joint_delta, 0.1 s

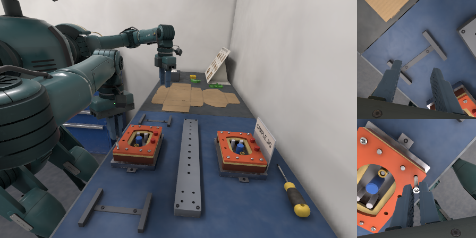R joints 87 33 -86 129 -90 93 -44, 310 -78 911, 0 0 -100, -64 -77 0, 10. L joints 102 64 -91 113 -81 97 -93, 407 284 976, 0 0 -100, 60 -80 0, 42. Torso joints 339. Base. Camera 519 -551 1202, -5 90 -43, 100 7 4

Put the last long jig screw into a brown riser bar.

R489501489500482493499490 B500500500
